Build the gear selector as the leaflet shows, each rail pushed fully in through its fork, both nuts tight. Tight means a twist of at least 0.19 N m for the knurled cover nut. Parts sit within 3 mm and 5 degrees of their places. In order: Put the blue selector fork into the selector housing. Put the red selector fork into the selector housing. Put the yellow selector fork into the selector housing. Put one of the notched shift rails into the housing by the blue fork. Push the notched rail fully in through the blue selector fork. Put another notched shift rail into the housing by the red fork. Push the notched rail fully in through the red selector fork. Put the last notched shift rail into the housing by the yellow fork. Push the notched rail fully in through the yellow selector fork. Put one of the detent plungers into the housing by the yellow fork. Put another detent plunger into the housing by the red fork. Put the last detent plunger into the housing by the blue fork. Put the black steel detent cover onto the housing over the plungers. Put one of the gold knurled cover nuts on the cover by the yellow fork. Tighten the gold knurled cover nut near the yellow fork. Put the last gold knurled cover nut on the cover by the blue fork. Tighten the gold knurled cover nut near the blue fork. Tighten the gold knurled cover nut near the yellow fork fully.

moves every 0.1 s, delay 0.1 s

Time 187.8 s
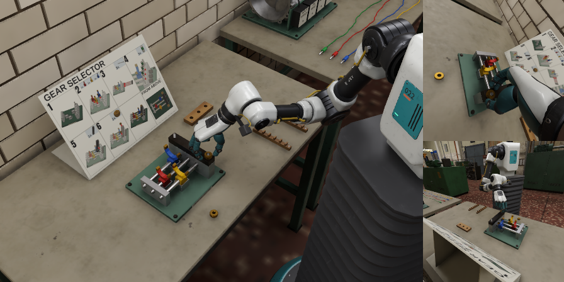C546 R496747473500600500402500478031t515524624i524569625m506569625r490541563l478539558e589726507

R501498499500472500500r500500502
R500499499500473500500
R499499498500477500500r500499501
R498499497500486500500
R497498496500494500500
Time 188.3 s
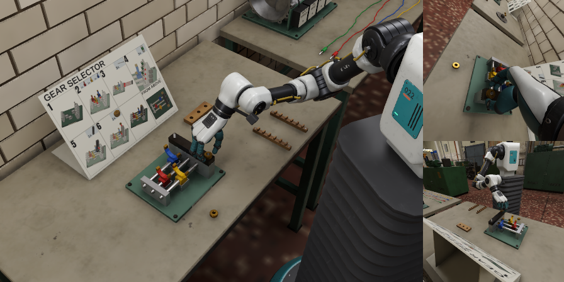C546 R495747473500600501419500441031t515524624i524569625m506569625r490540566l479539559e585717521

hold
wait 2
Rt500502500
hold
Rt500499500i500496500m500496500
hold
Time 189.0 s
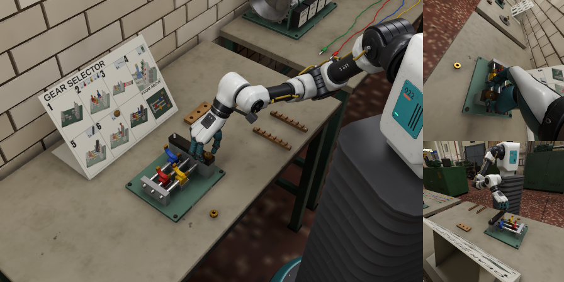C546 R495747473500600500420500440031t515523624i524569625m506569625r490540566l479539559e584717521

Ri500496500m500496500
Ri500496500m500496500
Ri500496500m500496500
Ri500496500m500496500
Ri500496500m500496500
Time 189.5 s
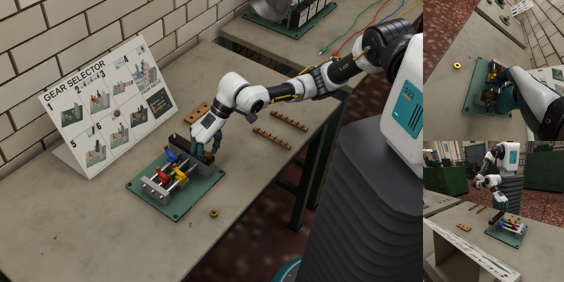C546 R495747472500600500420500440025t515522624i524562625m506562625r490540566l479539559e584717521

Ri500496500m500496500
Ri500496500m500496500
Ri500495500m500496500
Ri500495500m500501500
Rt500503500i500499500m500499500
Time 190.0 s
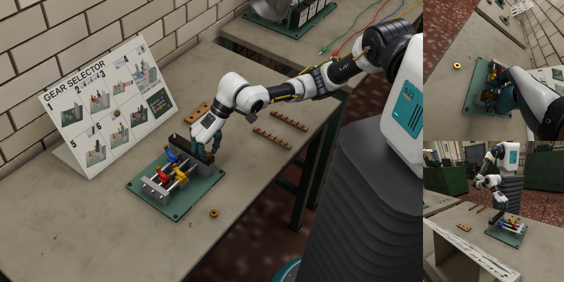C546 R495747472500600500420500440021t515521624i524556626m506558626r490540566l479539559e584717521

Rt502520496i498493497m500492496r500500499l500500499
Rt503533489i497486493m499485492r500500497l500500497
R500499499500503500500t503529491m499487493l501500497
R500498499500508500500t503532488i496485493m499485492r500500497
R499498499500511500500r500500497l501501498
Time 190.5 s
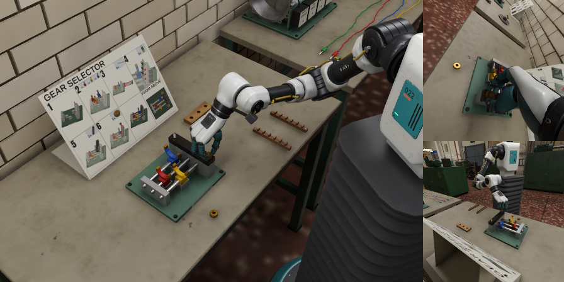C546 R495747473500600500417500444016t514525624i524555625m505557625r490540563l479539556e585718519

R499498500500510500500l500500498
R499498500500509500500t506536486i497483492m500483491r500500497l500500498
R499499500500509500500t508539483i497481491m500481489l500500498
R499498501501508500500t509543479i497479489m500478487r500501497l500501498
R499498501501508500500l500501498
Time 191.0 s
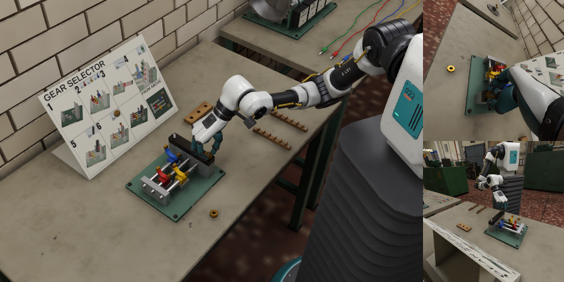C546 R495747473500600500409500458015t512526624i525555625m505557625r490540559l479540553e587721515

R499498500500508500500r500501498
R499498500500508500500t510542480r500501499l500501499
R499498500501508500500
R499498501501508500500
R499498501501509500500t512543480r499501499
